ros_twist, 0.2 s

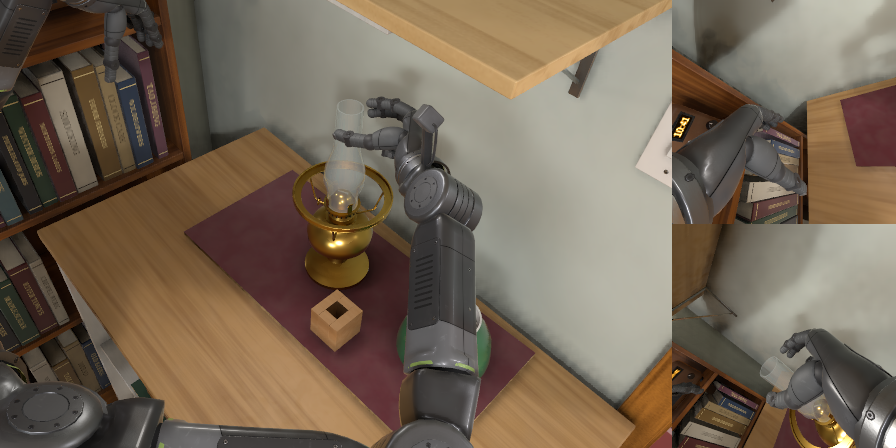R 606 -298 345, 25 94 -24, 97 -26 1, 67, tips 15 6 125, 24 88 126, 7 88 126, -10 40 65, -21 39 60. L 599 83 351, 0 0 -100, -100 0 0, 96, tips 15 12 123, 21 -106 124, 4 -106 125, -13 -107 122, -28 -104 102. Base. Camera -61 -502 850, 66 22 -72, 38 -92 5

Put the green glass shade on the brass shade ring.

right_twist: {linear: {x: -0.035, y: -0.110, z: 0.037}, angular: {x: -0.09, y: 0.09, z: -0.22}}
right_gripper: {position: 0.067}
right_thumb: {thumb_x: 0.000, thumb_y: 0.000, thumb_z: 0.000}
right_index: {index_x: 0.000, index_y: 0.000, index_z: 0.000}
right_middle: {middle_x: 0.000, middle_y: 0.000, middle_z: 0.000}
right_ring: {ring_x: 0.000, ring_y: 0.000, ring_z: 0.000}
right_little: {little_x: 0.000, little_y: 0.000, little_z: 0.000}
left_twist: {linear: {x: 0.000, y: 0.000, z: 0.000}, angular: {x: 0.00, y: 0.00, z: 0.00}}
left_gripper: {position: 0.096}
left_thumb: {thumb_x: 0.000, thumb_y: 0.000, thumb_z: 0.000}
left_index: {index_x: 0.000, index_y: 0.000, index_z: 0.000}
left_middle: {middle_x: 0.000, middle_y: 0.000, middle_z: 0.000}
left_ring: {ring_x: 0.000, ring_y: 0.000, ring_z: 0.000}
left_little: {little_x: 0.000, little_y: 0.000, little_z: 0.000}
cmd_vel: {linear: {x: 0.000, y: 0.000}, angular: {z: 0.00}}
